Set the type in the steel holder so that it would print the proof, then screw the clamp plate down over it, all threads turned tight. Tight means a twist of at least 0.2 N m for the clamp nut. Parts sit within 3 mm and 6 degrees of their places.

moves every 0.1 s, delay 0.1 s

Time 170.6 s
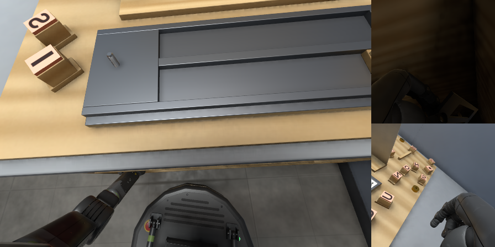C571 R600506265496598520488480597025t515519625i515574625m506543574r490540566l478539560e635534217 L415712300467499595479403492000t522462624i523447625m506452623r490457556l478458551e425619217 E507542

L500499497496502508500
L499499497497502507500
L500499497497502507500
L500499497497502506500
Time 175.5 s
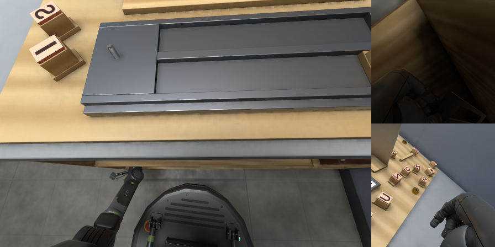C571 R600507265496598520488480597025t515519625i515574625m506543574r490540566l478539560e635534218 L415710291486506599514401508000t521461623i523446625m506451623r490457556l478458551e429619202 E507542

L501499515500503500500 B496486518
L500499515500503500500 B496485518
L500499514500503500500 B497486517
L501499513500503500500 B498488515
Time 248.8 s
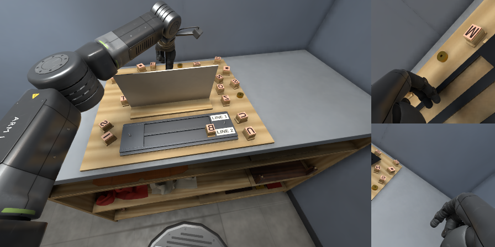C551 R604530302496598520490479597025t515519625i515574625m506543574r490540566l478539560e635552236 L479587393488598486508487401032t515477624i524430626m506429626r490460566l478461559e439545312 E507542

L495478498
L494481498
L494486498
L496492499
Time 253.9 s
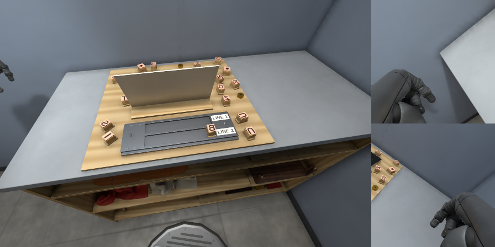C551 R605530303497598520490479597025t515519625i515574625m506543574r490540566l478539560e636553236 L345573352500600500514500401029t515484625i515423626m506456574r490459566l479461560e367548257 E507542

L487502489500499500500
L492502492
L496501496
hold
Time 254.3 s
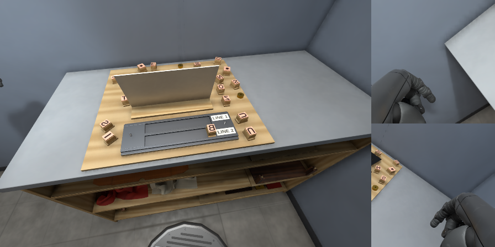C551 R605530303497598520490479597025t515519625i515574625m506543574r490540566l478539560e636553236 L338575347501600500516500401029t515484625i515423626m506456574r490459566l479461560e366549253 E507542

hold
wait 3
L502498500
L503498500
hold
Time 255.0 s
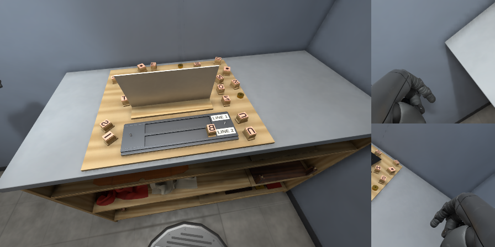C551 R605530303497598520490479597025t515519625i515574625m506543574r490540566l478539560e636553236 L338575347500600500516500401029t515484625i515423626m506456574r490459566l479461560e366549253 E507542

hold
L500499499
hold
B500500505
B500500518
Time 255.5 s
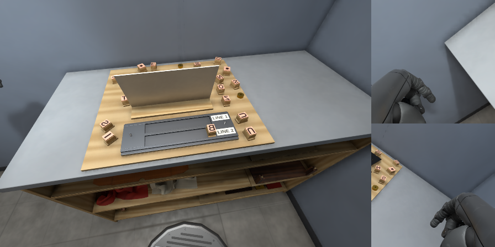C551 R605530303497598520490479597025t515519625i515574625m506543574r490540566l478539560e636553236 L339575347500600500516500401029t515484625i515423626m506456574r490459566l479461560e366549253 E507542

B500500535
B500500550
B500500560
B500500562
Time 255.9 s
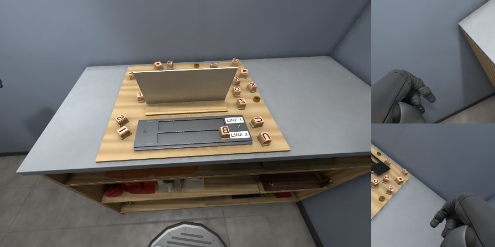C551 R605530303497598520490479597025t515519625i515574625m506543574r490540566l478539560e636553233 L339575347500600500516500401029t515484625i515423626m506456574r490459566l479461560e367549256 E507542

B500500559
B500500547
B500500531
B500500513
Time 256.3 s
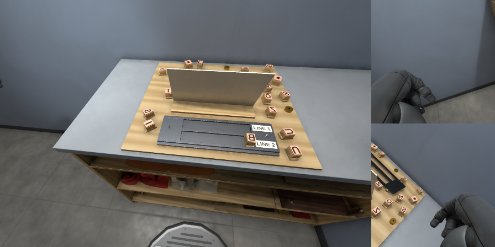C551 R605530303497598520490479597025t515519625i515574625m506543574r490540566l478539560e636553234 L339575347501600500516500401029t515484625i515423626m506456574r490459566l479461560e366549255 E507542

hold
hold
R501502500 L501500499 B500500501
R501507501e500507503 L500506500e500509501
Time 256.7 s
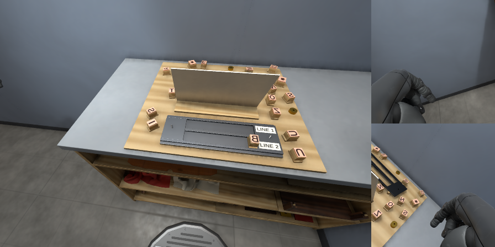C551 R605530303497598520490479597025t515519625i515574625m506543574r490540566l478539560e636553236 L339575347500600500516500401029t515484625i515423626m506456574r490459566l479461560e366549253 E507542

R501513501499500500500e500515507 L500513500e500518503
R501520502e500522510 L501520501499500500500e500525504
R501523502e502524505 L501523501e499526502
R501529501e503528502 L501529501e499528501
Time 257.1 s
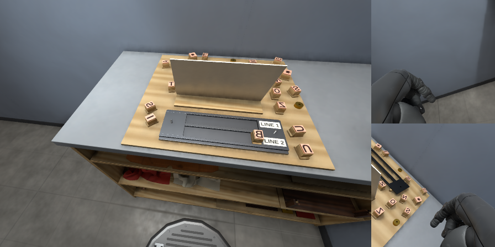C553 R604530300497598520490480597025t515519625i515574625m506543574r490540566l478539560e636551234 L338575343500600499516499401029t515484625i515423626m506456574r490459566l479461560e365548250 E507542

R501529500e503529502 L501528500500500500500e499529501
R500526500499500500500e502527507 L501524500e499528502
R501524500e502526509 L500523499e499526501
R501523500e502527510 L500522499e499525501
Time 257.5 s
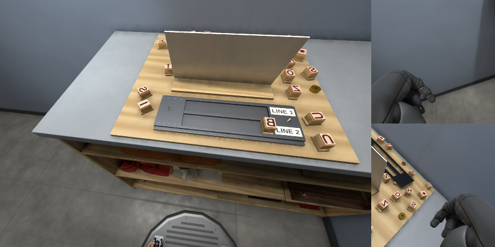C557 R603528293497598519490481598025t515519625i515574625m506543574r490540566l478539560e636549227 L337573335500600499516499401029t515484625i515423626m506456574r490459566l479461560e364546242 E507542

R501522499e502527511 L500521499500500500500e500525502
R501523499e502528510 L501522500e500524501
R501522499e501526511 L501521499e500522501
R500520499e501524510 L501519499e500519500
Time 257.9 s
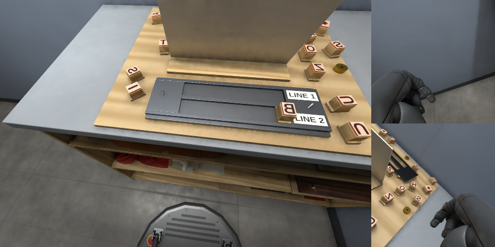C561 R602524285497598519489481598025t515519625i515574625m506543574r490540566l478539560e636546223 L336570326500600498516498401029t515484625i515423626m506456574r490459566l479461560e363542233 E507542

R500517498e501521509 L500516498e500516500
R500514498e501519510 L500514498e500514501
R501513498e501517510 L500513499e501513501
R501515499e501519511 L501514499e501514501
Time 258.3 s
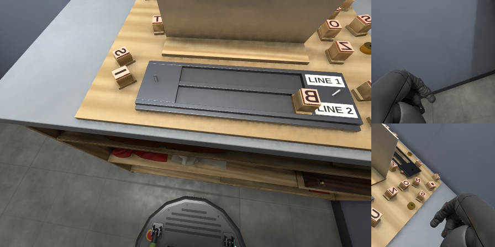C564 R601520279497598519489481598025t515519625i515574625m506543574r490540566l478539560e636545221 L335566319500600499517499401029t515484625i515423626m506456574r490459566l479461560e362539226 E507542

R501516499e502520510 L501515499e501515500
R500515498e502518506 L501513498e502514499
R500513496501500500500e502517506 L500512497e502514499
R501509495e501516511 L500508497501500500500e503514500
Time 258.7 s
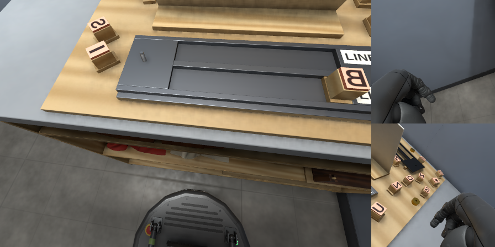C568 R601514271497598519489481598025t515519625i515574625m506543574r490540566l478539560e635538218 L334559310500600499517499402029t515484625i515423626m506456574r490459566l479461560e362531217 E507542

R500503495501500500500e500509511 L500501497e502510501
R500499496e500503506 L501498498501500500500e501504500
Re500499500 L500495498
hold
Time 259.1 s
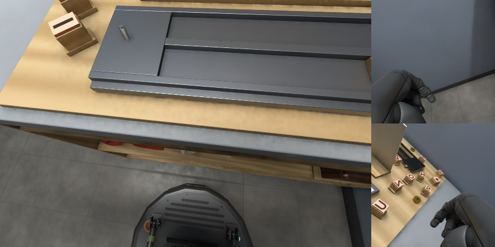C571 R600507265497598520488479597025t515519625i515574625m506543574r490540566l478539560e635534217 L333551304500600500518500402029t515484625i515423626m506456574r490459566l479461560e362526211 E507542

hold
hold
L500504499499500500500
L500508497498500499500
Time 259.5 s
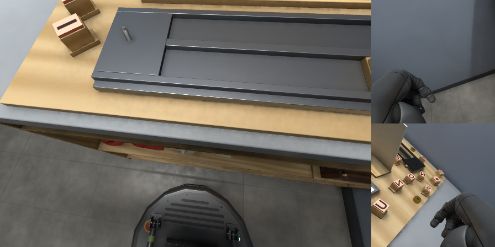C571 R600507265497598520488480597025t515519625i515574625m506543574r490540566l478539560e635534217 L333552305500600500518500402029t515484625i515423626m506456574r490459566l479461560e362527212 E507542

L500513495498500499500
L500517494497500500500
L501522492496500500500
L501527491495500499500
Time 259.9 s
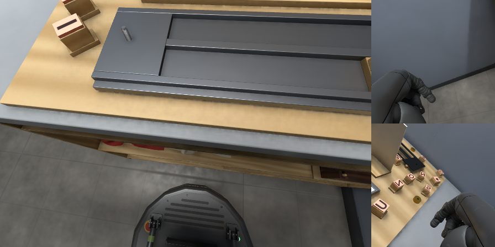C571 R600507265497598520488480597025t515519625i515574625m506543574r490540566l478539560e635534217 L333558303501600496517496402029t515484625i515423626m506456574r490459566l479461560e362526210 E507542

L501533488494500499500
L501537487494500499500
L502541484493500499500
L503543482493500499500
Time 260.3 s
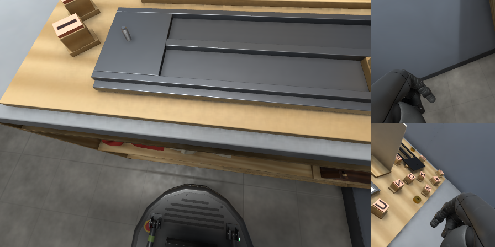C571 R600507265497598520488480597025t515519625i515574625m506543574r490540566l478539560e635534217 L334573298503599488518487402029t515484625i515423626m506456574r490459566l479461560e363525208 E507542

L504544481493500499500
L505545480494499499500
L506545480494499499500
L507545479494500500500
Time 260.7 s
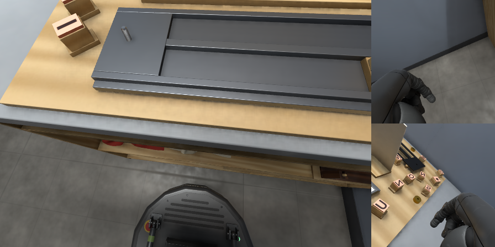C571 R600507265497598520488480597025t515519625i515574625m506543574r490540566l478539560e635534217 L336592290505597478518478404029t515484625i515423626m506456574r490459566l479461560e363523206 E507542

L508545478494501500500
L508545477495500500500
L509545477495500500500
L511545477495500500500
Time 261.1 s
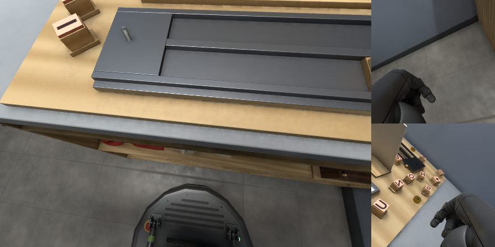C571 R600507265497598520488480597025t515519625i515574625m506543574r490540566l478539560e635534217 L339611281505595470518470406029t515484625i515423626m506456574r490459566l479461560e363523206 E507542

L513545477496500500500
L514545476496500500500
L514544476497500500500
L516545476497500500500
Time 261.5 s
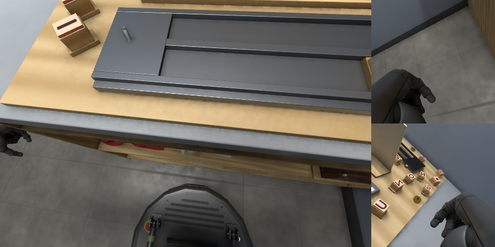C571 R600507265497598520488480597025t515519625i515574625m506543574r490540566l478539560e635534217 L344630271505593464517464408029t515484625i515423626m506456574r490459566l479461560e363525209 E507542

L518545476498501501500
L519544477498501502500
L520544478
L521542479499500502500
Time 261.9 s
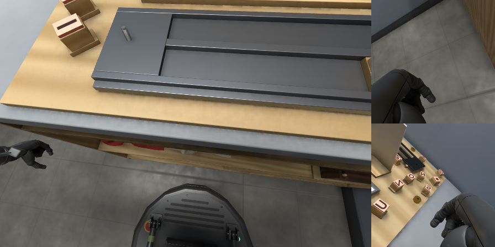C571 R600507266497598520488480597025t515519625i515574625m506543574r490540566l478539560e635534217 L352649262504592461517461409029t515484625i515423626m506456574r490459566l479461560e362530214 E507542

L520536482500501502500
L518530485
L517526488501500501500
L516525489501500502500
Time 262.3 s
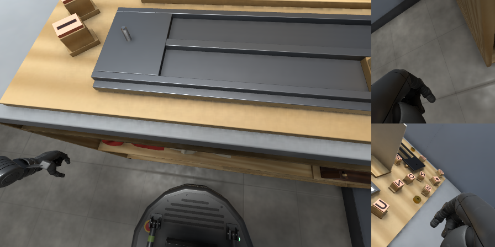C571 R600507265497598520488480597025t515519625i515574625m506543574r490540566l478539560e635534217 L359664254502592461517461409029t515484625i515423626m506456574r490459566l479461560e362538219 E507542

L517524490502501502500
L516523490502501502500
L518524491502500503500
L524531489503500504500
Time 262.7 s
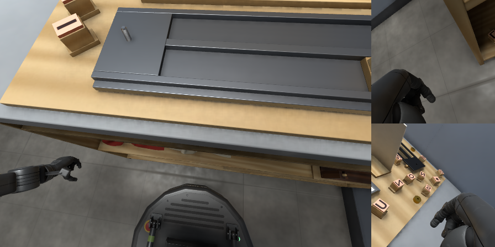C571 R600507266497598520488480597025t515519625i515574625m506543574r490540566l478539560e635534217 L366674250499593462517463409029t515484625i515423626m506456574r490459566l479461560e362545223 E507542

L531536489504501504500e508535516
L534537491505501504500e511540517
L534534496506501505500
L535533496507501506500
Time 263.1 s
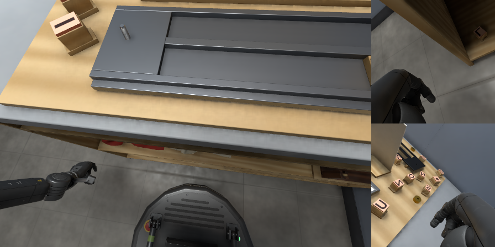C571 R600507265497598520488480597025t515519625i515574625m506543574r490540566l478539560e635534217 L380690246492595469518470406029t515484625i515423626m506456574r490459566l479461560e366562230 E507542

L536531499507501506500
L534528503507501506500
L534526507508501506500
L534525512509501507500e528540508
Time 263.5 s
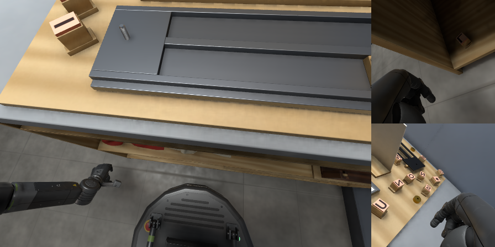C571 R600507265497598520488480597025t515519625i515574625m506543574r490540566l478539560e635534217 L392701248485596477519480404029t515484625i515423626m506456574r490459566l479461560e372576232 E507542

L532522514508501508500e530537509
R500499499 L529518517508501507500e530532508
L525515518508501506500
L521512519507500506500
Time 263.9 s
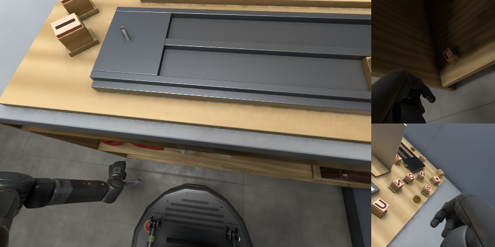C571 R600507265497598520488480597025t515519625i515574625m506543574r490540566l478539560e635534217 L406712256474596490519495402029t515484625i515423626m506456574r490459566l479461560e387594236 E507542

L517509517505500505500
L513506515505500504500
L509504513504500504500
L506503510503500503500
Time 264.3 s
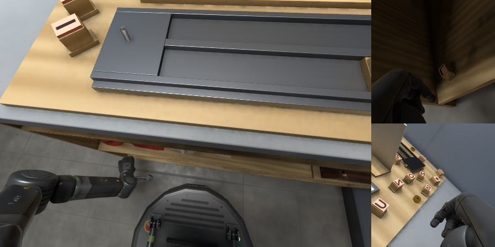C571 R600507265497598520488480597025t515519625i515574625m506543574r490540566l478539560e635534217 L411715262468595496519502402029t515484625i515423626m506456574r490459566l479461560e393600237 E507542

L504502507
hold
hold
L500499500
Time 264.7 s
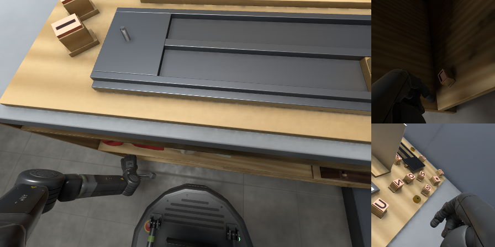C571 R600507265497598520488480597025t515519625i515574625m506543574r490540566l478539560e635534217 L412715265466594498519504402029t515484625i515423626m506456574r490459566l479461560e396602238 E507542

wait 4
L499500500
hold
hold
hold
L500500502501500500500
L500501504501500501500
